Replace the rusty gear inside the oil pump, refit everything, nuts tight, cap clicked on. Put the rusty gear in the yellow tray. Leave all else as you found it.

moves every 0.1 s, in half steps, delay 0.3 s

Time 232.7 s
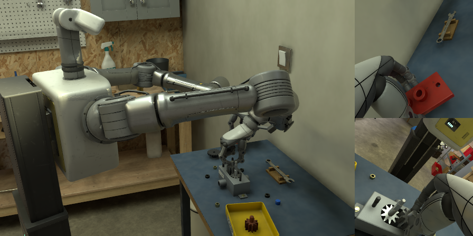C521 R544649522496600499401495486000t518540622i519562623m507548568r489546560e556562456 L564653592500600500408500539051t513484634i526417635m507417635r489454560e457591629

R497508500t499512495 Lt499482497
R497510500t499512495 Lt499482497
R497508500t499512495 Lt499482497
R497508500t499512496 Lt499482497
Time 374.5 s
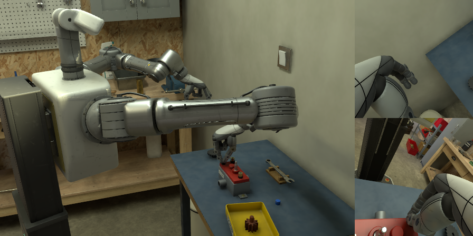C521 R537646526498600497404499527000t518547632i518556634m507548568r489546560e556567445 L517622606500600500404500472068t512492634i525407636m507407635r489457571e418577650

Rt505523485i506474484
Rt505522486i506475485
R499500504503498497500t504516489i505482489m500500501r500500502
R501502511504496495500t500500498i501500499m500498504r500499506
R500502513t497484502i499518504m500497508r500497508
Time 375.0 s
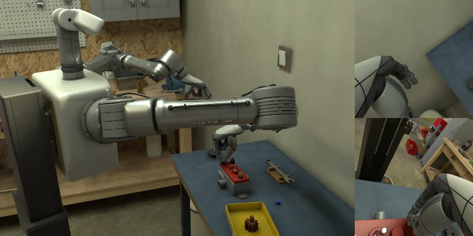C521 R537646526498600497404498527000t518546630i518555633m507548568r489546560e556567445 L517622606500600500404500472068t512492634i525407636m507407635r489457571e418577650

Rt497480503i498523506m500499506r500499506
Rt497485503i496525506m500500504r500499505
Rt499495502i498510502m500500502r500499504 Lm500501500
R497490497i499501500m500500502 L499502492t500498500
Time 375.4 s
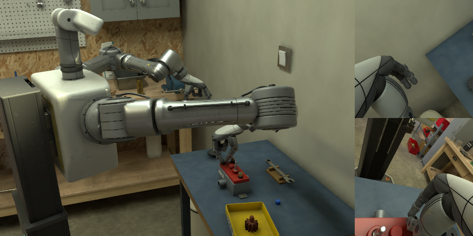C521 R537646528499600499403500526009t516532631i518569636m507546575r489544568e556567447 L517621605500600500404500472068t512492634i525407636m507407635r489457571e418577649

R498476496t500503501i500498499m499500502r500500501 L504508480t500493500i500503500m500504500r500500499
R501456493m499500502 L514526465t500499500i500501500m500500499r500500501
R506438487t500502501m500500502 L524544450m500499500r500500501
R524442463500496500500t500502500m500501502 L532558438
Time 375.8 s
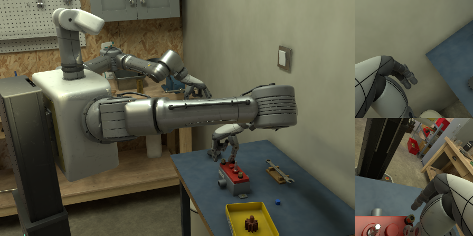C521 R537644528500600499403500526018t515527633i516578638m507546578r489543572e556566447 L517623604500600500404500472065t512489634i525407636m507409636r489457571e419578649

R541462433500492500500t500502500 L535562428
R552480413500490500500 L536566423
R555488408500490500500 L538564422e572552459
R555490408500490500500 L535562428
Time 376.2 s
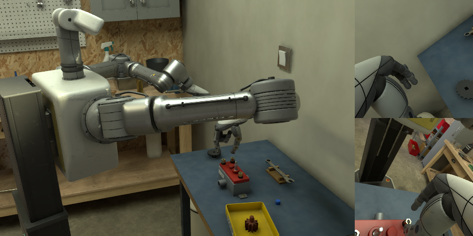C521 R542634521500600499403500523016t515530633i516577637m507547580r489543571e554561439 L524634592500600500404500472066t512490634i525408636m507408635r489457572e432587645

R554490409497488500500 L530558434501502498500
R555490410497488500500t500501501e484490463 L521544450
R554488412498490499500 L513528469
R550488416498490499500 L504512485498500499500
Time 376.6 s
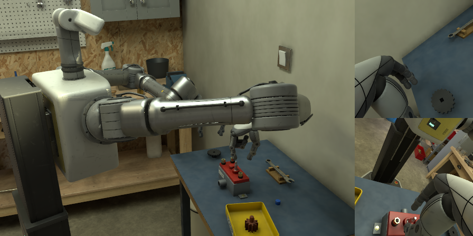C521 R554632502499600500401499516015t515531633i516578637m507547580r489543571e550560426 L531647577500600500404500472066t512490634i525408636m507408635r489457572e445598636

R546490421497490500500 L500504494
R536492439497492500500
R524494460
R510496482
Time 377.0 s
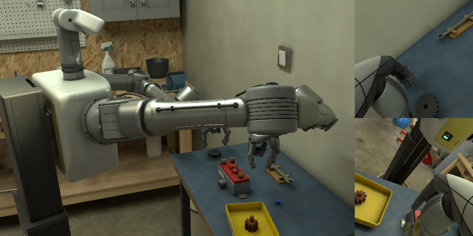C521 R565629484499600500400499509014t515532634i516578637m507547580r489543571e546558418 L534651572500600500404500473066t512490634i525408636m507408635r489457572e449601633

hold
R497498500
hold
hold
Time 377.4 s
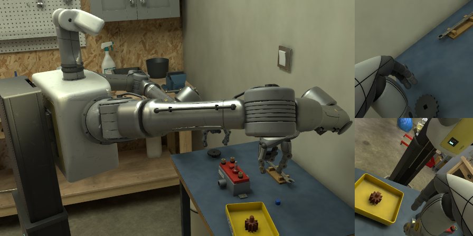C521 R568629479499600499400499507014t515532634i516578637m507547580r489543571e545558417 L534651573500600500404500473066t512490634i525408636m507408635r489457572e449601633

hold
hold
R497498503 L496498502
hold
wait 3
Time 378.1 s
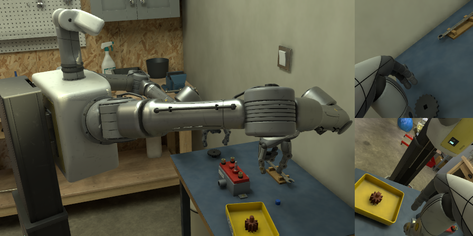C521 R568629479499600499400499507014t515532634i516578637m507547580r489543571e545558417 L534651573500600500404500473066t512490634i525408636m507408635r489457572e448601633

Rt499494501i500508501
Rt497480502i500522500
Rt494467500i500533496
Rt495466498i501530494
Ri501517495
Ri501505498
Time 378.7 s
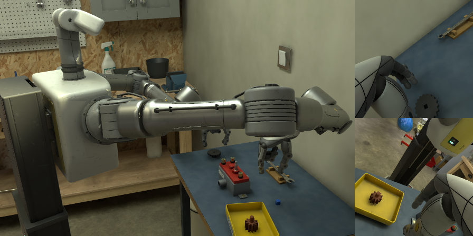C521 R568629479499600499400499507036t513518636i516594638m507547580r489543571e545558417 L534651573500600500404500473066t512490634i525408636m507408635r489457572e448601633

hold
Ri500499501
Rt500499500i500498501
Rt500504500i499490503 L497502500
